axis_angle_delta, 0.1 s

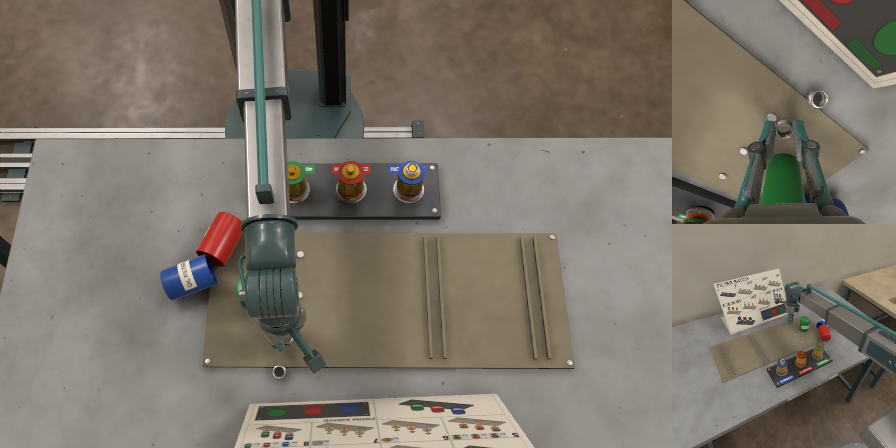R 855 59 33, 0 0 -100, 64 -76 0, 23. Base. Camera 1167 167 1167, -42 -2 -91, 0 100 -2

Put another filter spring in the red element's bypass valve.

position: -3.2 1.3 3.9; rotation: -0.84 -0.02 0.55 0.1; gripper: 1.7
